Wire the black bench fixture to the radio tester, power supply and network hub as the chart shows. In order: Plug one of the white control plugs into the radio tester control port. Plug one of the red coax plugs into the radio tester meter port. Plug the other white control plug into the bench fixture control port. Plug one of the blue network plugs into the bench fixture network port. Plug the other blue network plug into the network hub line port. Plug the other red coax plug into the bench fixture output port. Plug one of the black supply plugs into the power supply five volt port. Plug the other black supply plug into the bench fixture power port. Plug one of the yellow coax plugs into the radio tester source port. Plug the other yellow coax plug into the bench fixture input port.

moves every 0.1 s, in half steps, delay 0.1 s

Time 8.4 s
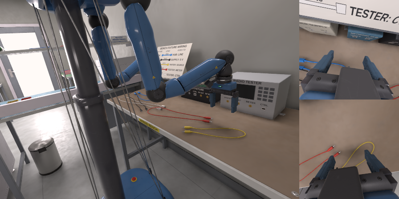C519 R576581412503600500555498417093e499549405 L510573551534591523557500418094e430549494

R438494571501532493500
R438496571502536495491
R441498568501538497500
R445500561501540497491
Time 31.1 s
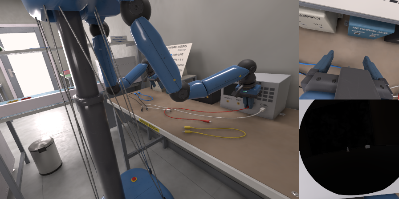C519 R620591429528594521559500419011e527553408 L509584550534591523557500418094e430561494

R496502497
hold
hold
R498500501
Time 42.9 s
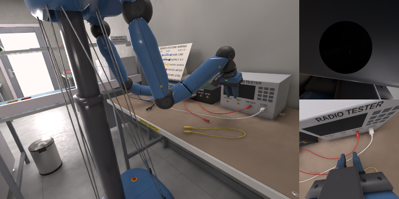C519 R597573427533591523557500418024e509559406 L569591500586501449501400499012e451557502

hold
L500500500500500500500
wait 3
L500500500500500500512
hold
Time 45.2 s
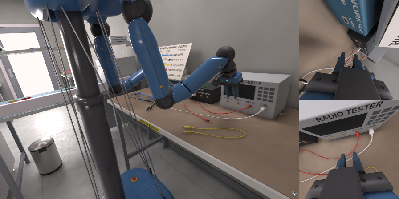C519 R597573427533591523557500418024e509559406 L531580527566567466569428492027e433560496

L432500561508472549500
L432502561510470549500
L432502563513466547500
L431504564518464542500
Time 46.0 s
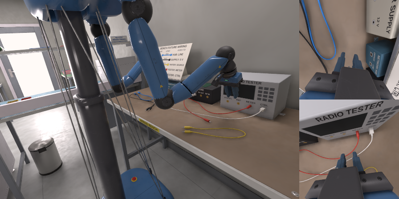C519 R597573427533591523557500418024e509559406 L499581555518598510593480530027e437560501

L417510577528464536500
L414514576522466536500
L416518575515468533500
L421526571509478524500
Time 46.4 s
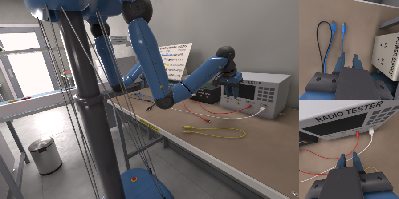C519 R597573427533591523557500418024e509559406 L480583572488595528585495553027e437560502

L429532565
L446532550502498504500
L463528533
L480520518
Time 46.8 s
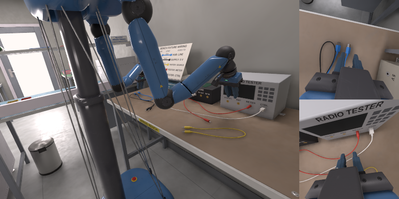C519 R597573427533591523557500418024e509559406 L466590584478593529580500560027e436560504

hold
hold
hold
L500502500
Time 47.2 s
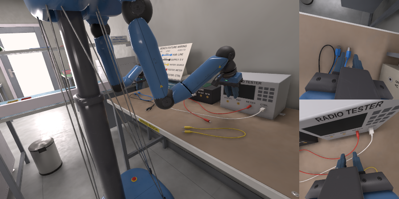C519 R597573427533591523557500418024e509559406 L464591586478593530581500559027e436560504

L500514500
L500528500500502500500
L500536500
L499538498
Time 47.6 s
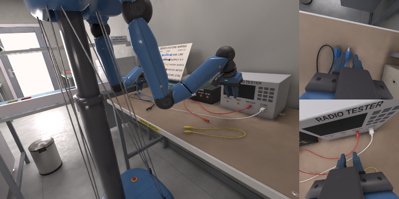C519 R597573427533591523557500418024e509559406 L464596586478593530581500559027e435560503

L499532498502500499500
L500524500
L500512500
hold
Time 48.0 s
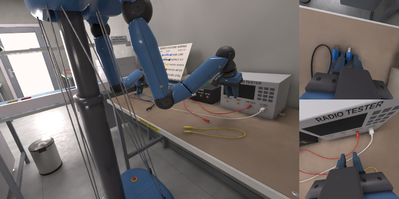C519 R597573427533591523557500418024e509559406 L464602586478593531581500559027e434560502

hold
L500502500500500500473
hold
hold
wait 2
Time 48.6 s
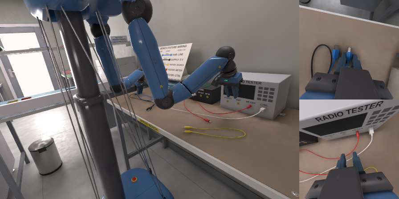C519 R597573427533591523557500418024e509559406 L464602586478593531581500559019e434560501

hold
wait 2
L504482500
L508460494497504499500
L525444477490512494500
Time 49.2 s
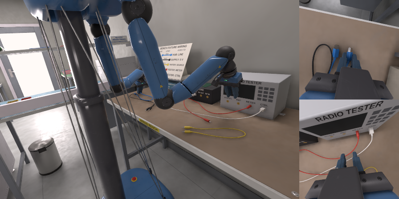C519 R597573427533591523557500418024e509559406 L465599585479593531581500558018e434560502

L544436457483522488500
L555442443481532483500
L561452438479540479500
L563464437481544474500
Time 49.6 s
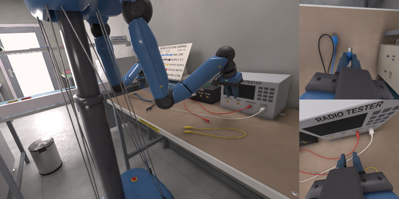C519 R597573427533591523557500418024e509559406 L475587576494597522591496541018e435560502

L561472438485544469500
L560478439485544467500
L558482440483544468500
L557486438482544471500
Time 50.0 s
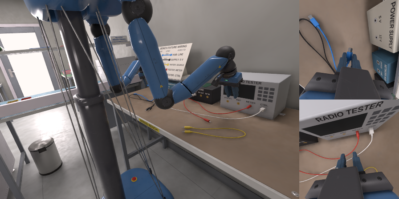C519 R597573427533591523557500418024e509559406 L489580562522597509597478510018e434560500

L556488436482546471500
L557490438485546469500
L558492440488544466500
L561494438493540461500
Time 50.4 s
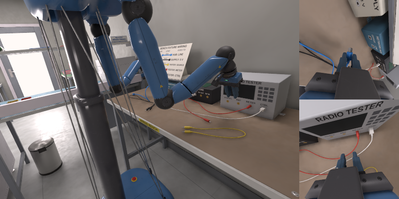C519 R597573427533591523557500418024e509559406 L501578549542590487588456481018e433560499

L564496439497538457500
L566498438498536454500
L571502435500532453500
L575508434502528457500
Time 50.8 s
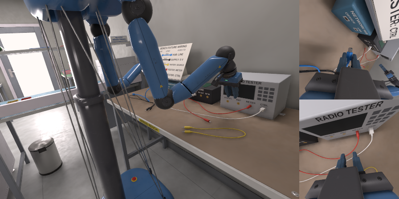C519 R597573427533591523557500418024e509559406 L516577535562572470561431460018e431561496

L579514434502522462500
L580524440500512471500
L579534447499506483500
L576542460
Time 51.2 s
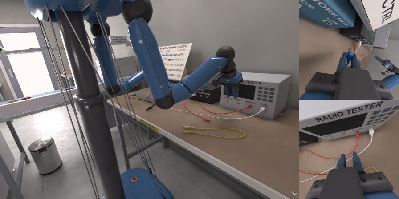C519 R597573427533591523557500418024e509559406 L534582521573556462536420452018e429561494

L569546472
L552540484
L534528493
L514514498
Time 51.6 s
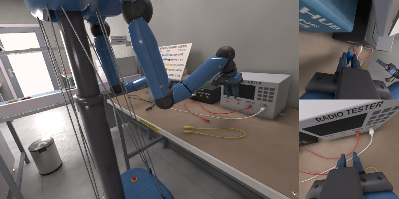C519 R597573427533591523557500418024e509559406 L547590516574555461535419452018e435560497

L502504499
hold
hold
hold
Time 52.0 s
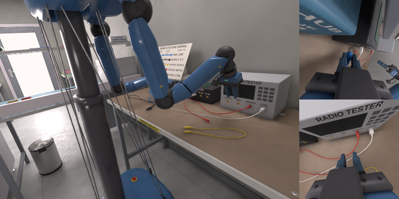C519 R597573427533591523557500418024e509559406 L548591516574555461535419452018e436560498

hold
hold
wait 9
L509500505496500497500
L516498510496500495500
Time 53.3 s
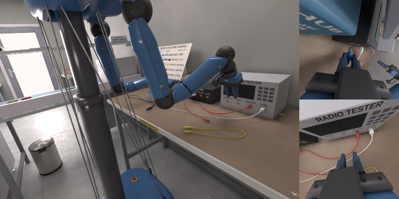C519 R597573427533591523557500418024e509559406 L549592516574555461535419452018e436560498

L517498512
L516498510
L509498505
L505498502500498500500
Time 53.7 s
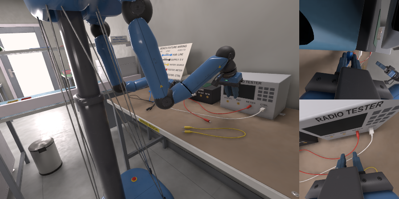C519 R597573427533591523557500418024e509559406 L552591518575553460533418454018e440560500

hold
hold
hold
hold
L510500506
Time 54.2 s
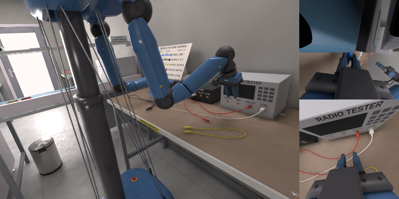C519 R597573427533591523557500418024e509559406 L552591518575553460534418454018e440560500

L517498512
L519498513
L523498516
L526498518
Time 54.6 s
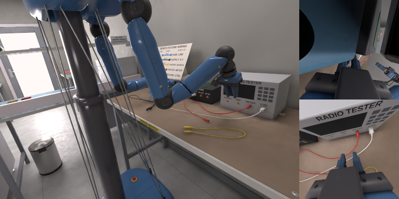C519 R597572427533591523557500418024e508559406 L553591520574553459534418454018e442559501

L526498518
hold
L524498518
L512498507
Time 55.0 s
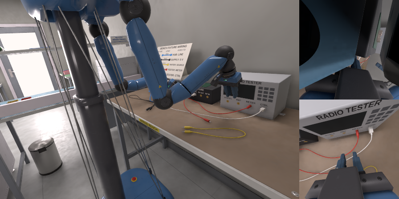C519 R596572426534591524557500418024e508559406 L554592520574553458534418454018e444559502

L499500498
L498498496
L498498496
L499498498
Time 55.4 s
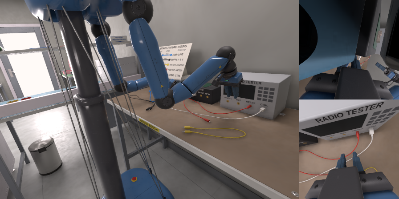C519 R598573428533592523557500418024e509559406 L554592520575553460534418454018e441559501

hold
L499498498500500500510
L499498498500500500506
hold
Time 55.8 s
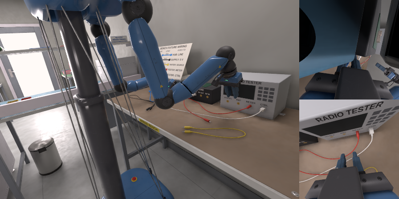C519 R597573427533591523557500418024e509559406 L554592520575553460534418454018e441559501

hold
L496498500
L482486509
L466474521499500503500
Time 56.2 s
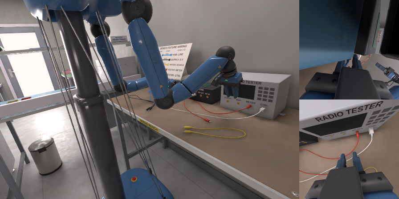C519 R597573427533591523557500418024e509559406 L553591519575553460534418454024e441559501

L449462537500494513500
L436456552502486528500
L430466562505478539500
L430478568506472546503
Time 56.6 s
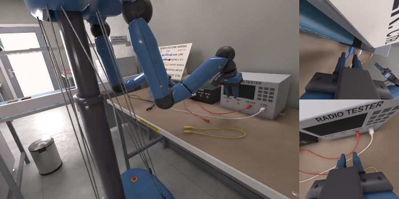C519 R597573427533591523557500418024e509559406 L540583529569564466549424457024e438560500

L436486570507466548500
L440494570509464547500
L442498569512462545500
L441500568514460544500
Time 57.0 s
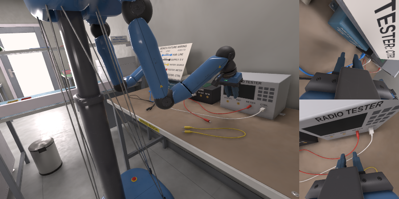C519 R597573427533591523557500418024e509559406 L526580544549586486581449470027e440559503

L441500568517458541500
L441502568521458539500
L440504570523458535500
L437508574526458532500
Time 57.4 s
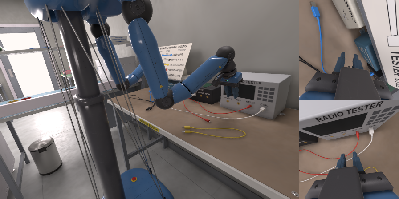C519 R597573427533591523557500418024e509559406 L513580559522597510598479494027e444558506

L432512581530458530500
L430518586531460528500
L435528582523472520500
L443534571514484511500
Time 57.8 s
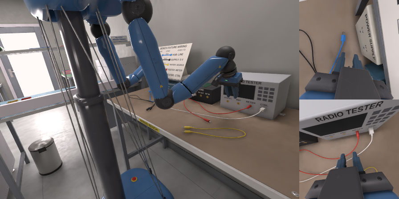C519 R597573427533591523557500418024e509559406 L498584576495595532598498522027e445558508

L458534551509492505500
L472528531
L487516515
hold
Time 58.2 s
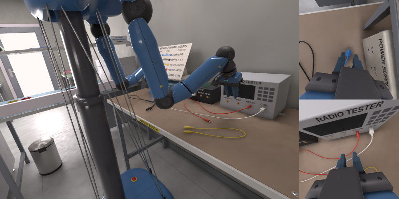C519 R597573427533591523557500418024e509559406 L489591586490593536596500527027e443558508

hold
L500514500
L500530500
L498538501
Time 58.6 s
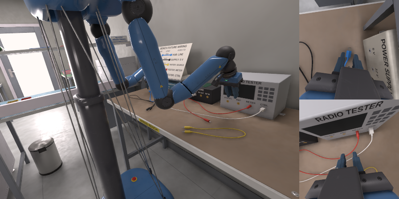C519 R597573427533591523557500418024e509559406 L489593586490593536596500527027e443558508

L500540500
L500532500
L500522500
L500512500
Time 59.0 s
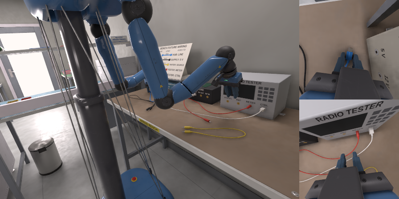C519 R597573427533591523557500418024e509559406 L489601586490593536596500527027e442559507

hold
L500502500500498500473
hold
hold
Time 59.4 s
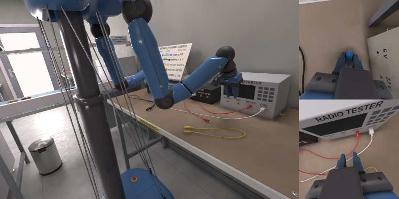C519 R597573427533591523557500418024e509559406 L489602586490593536596500528027e442559507

L500502500
hold
hold
L501482497498502501500
L502460495497504499500
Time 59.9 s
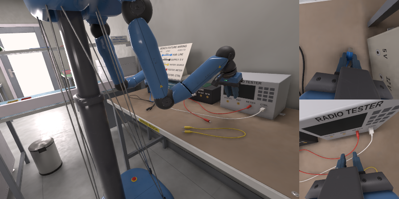C519 R597573427533591523557500418024e509559406 L489602586490593536596500528019e442559507

L509440478490516494500
L516432459481530489500
L520440449477538484500
L525452446477544480500
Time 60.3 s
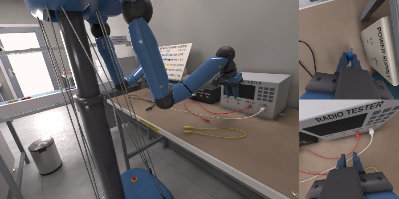C519 R597573427533591523557500418024e509559406 L492589580501596528599495512019e441559507

L529464444478546477500
L533472443482546475500
L535478444485546474500
L535482444486544471500
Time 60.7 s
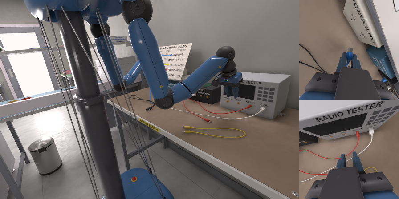C519 R597573427533591523557500418024e509559406 L499581568525596510595477479019e439559506

L537486443487544468500
L541492441491544467500
L546498443494542463500
L550504443495540462500
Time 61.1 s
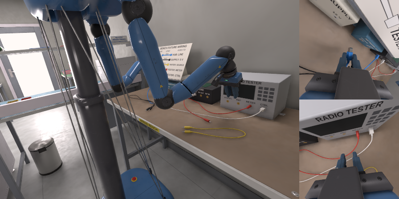C519 R597573427533591523557500418024e509559406 L508578555548587491575454452019e436560503

L559516441495534462500
L566528442497528466500
L567542455499516478500
L562550473
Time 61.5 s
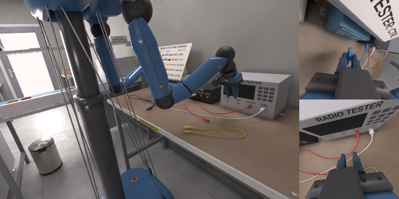C519 R597573427533591523557500418024e509559406 L522583543564572475547437438019e433560499

L546544489499500498500
L529532500
L513518500
hold
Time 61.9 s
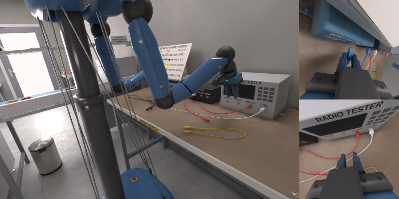C519 R597573427533591523557500418024e509559406 L531592541566571474545436438019e436560500

hold
hold
hold
L507500506
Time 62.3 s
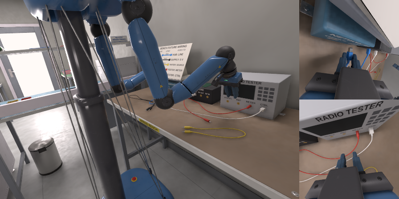C519 R597573427533591523557500418024e509559406 L531592540566571475545436438019e436560500

L514498511499502498500
L517498512
L514500511
hold
